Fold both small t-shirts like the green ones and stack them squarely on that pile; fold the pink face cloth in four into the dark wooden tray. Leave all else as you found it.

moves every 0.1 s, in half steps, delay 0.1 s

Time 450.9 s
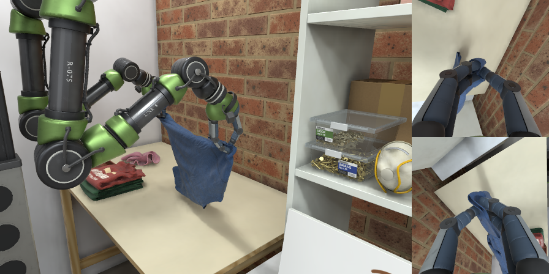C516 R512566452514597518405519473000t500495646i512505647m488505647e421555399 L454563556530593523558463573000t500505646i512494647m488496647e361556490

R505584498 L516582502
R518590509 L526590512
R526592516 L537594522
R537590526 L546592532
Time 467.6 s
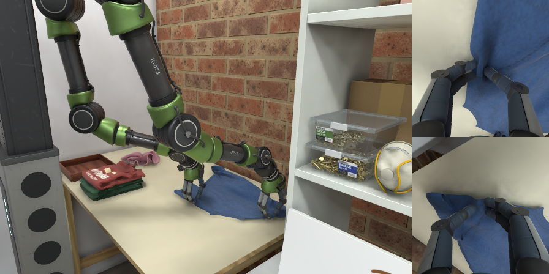C516 R557643499500600501406500465013t500484645i512514647m488515646e477551446 L487644530501600500569500572012t500515645i512486646m488486646e394556514

Rt500505500i500495500m500495500 L500504504t500495500i500504500m500504500
Rt500505500i500495500m500495500 Lt500495500i500504500m500505500
Rt500504500i500495500m500495500 Lt500495500i500504500m500505500
Rt500505500i500494500m500495500 Lt500495500i500505500m500505500
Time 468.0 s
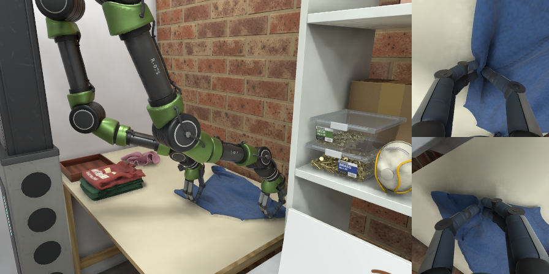C516 R557643499500600501406501465003t500490645i512509647m488510647e477551446 L487644530501600500569500573004t500510646i512489646m488490647e394556514

Rt500505500i500494500m500495500 Lt500500499i500505500m500505500
R496506499t500500499i500494500m500494500 Lt500501500i500505500m500506500
R496506499t500500499i500497499m500493499 Li500506499m500507499
Rm500493499 Li500506500
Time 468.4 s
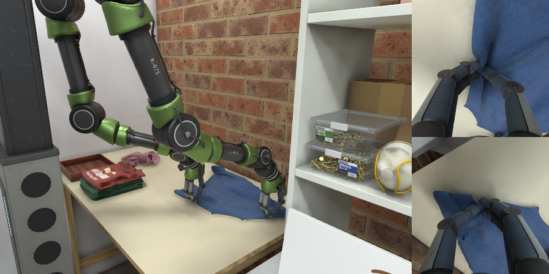C516 R557643499500600501406501465000t500491646i512507648m488508647e477551446 L487643530501600500569500573000t500509646i512492647m488493647e394556514

Rt500515494i500489494m500490495 Li500506499m500502499
Rt500526487i500480490m500483490 Lt500492496i500505497m500506497
R497504497t500533479i500473485m500476485 Lt500480490i500514492m500516492
Ri500474485 L498504499t500470482i500522487m500524487
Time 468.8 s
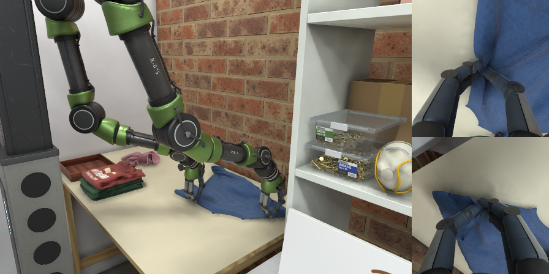C516 R557643499500600501406500465000t500491645i512505647m488505647e478551446 L487643530501600500569500573000t500511646i512496647m488495647e394556514

Lt500469480i500524486m500526485
hold
hold
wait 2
R497480501 L499480504
